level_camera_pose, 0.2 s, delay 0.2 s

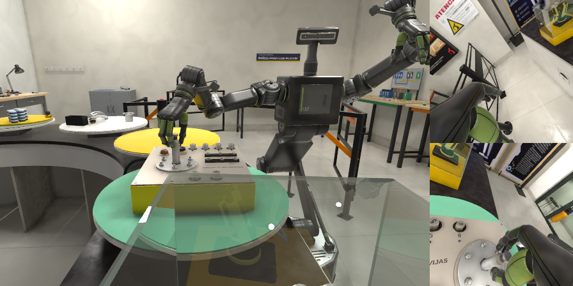R -121 207 760, -1 100 1, -56 0 -83, 32, tips 15 24 124, 23 70 125, 6 70 125, -10 41 63, -22 39 56. L 639 -39 876, 0 100 0, -15 0 99, 96, tips 15 12 123, 21 -106 124, 4 -106 125, -13 -107 122, -28 -104 102. Base. Camera 464, 0 27 96, 100 0 0
R470552440499600501444500417032t500500500i500500500m500500500r500500500l500500500 L660490469500600500485500599096t500500500i500500500m500500500r500500500l500500500 B500500500

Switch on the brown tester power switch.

R470544440499600501444500417032r500500503l500500502
